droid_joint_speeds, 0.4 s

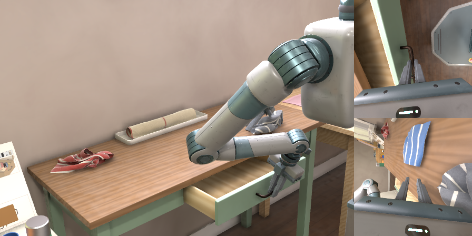R joints 55 51 -81 88 128 -48 6, 585 -169 922, 0 82 -57, 0 -57 -82, 26. L joints 45 13 -117 126 15 -102 31, 290 16 782, 37 -1 -93, -93 0 -37, 11. Torso joints 839. Base. Camera -589 1182 1622, 73 -59 -34, -64 -77 -4

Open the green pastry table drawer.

[0.00, 0.00, 0.00, 0.00, 0.00, 0.00, 0.00, 0.79, -0.03, 0.00, 0.01, 0.02, 0.02, -0.01, 0.01, 1.00, 0.000, 0.000, 0.000, 0.000]
